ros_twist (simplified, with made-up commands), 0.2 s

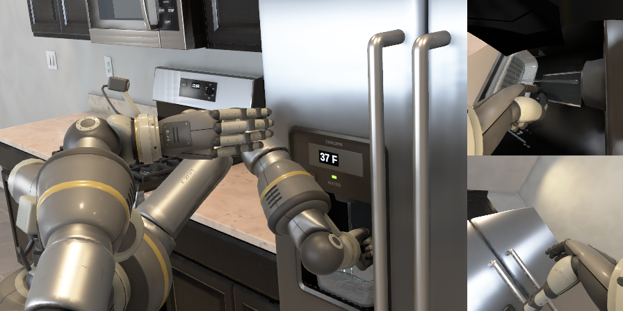R 445 104 1489, 34 93 -13, 93 -32 17, 81, tips 13 -10 103, 18 89 104, 3 90 105, -11 90 102, -24 88 86. L 534 479 1180, 58 80 17, 47 -49 73, 0, tips 27 -66 79, 25 -91 102, 4 -34 53, -8 -32 50, -18 -32 46. Camera 859 -698 1693, -45 85 -27, 89 45 -8

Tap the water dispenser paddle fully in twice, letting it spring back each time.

right_twist: {linear: {x: 0.000, y: 0.000, z: 0.000}, angular: {x: 0.00, y: 0.00, z: 0.00}}
right_gripper: {position: 0.081}
right_thumb: {thumb_x: 0.000, thumb_y: 0.000, thumb_z: 0.000}
right_index: {index_x: 0.000, index_y: 0.000, index_z: 0.000}
right_middle: {middle_x: 0.000, middle_y: 0.000, middle_z: 0.000}
right_ring: {ring_x: 0.000, ring_y: 0.000, ring_z: 0.000}
right_little: {little_x: 0.000, little_y: 0.000, little_z: 0.000}
left_twist: {linear: {x: -0.054, y: -0.117, z: 0.008}, angular: {x: 0.00, y: 0.00, z: 0.00}}
left_gripper: {position: 0.000}
left_thumb: {thumb_x: 0.000, thumb_y: 0.000, thumb_z: 0.000}
left_index: {index_x: 0.000, index_y: 0.009, index_z: 0.001}
left_middle: {middle_x: 0.000, middle_y: 0.000, middle_z: 0.000}
left_ring: {ring_x: 0.000, ring_y: 0.000, ring_z: 0.000}
left_little: {little_x: 0.000, little_y: 0.000, little_z: 0.000}
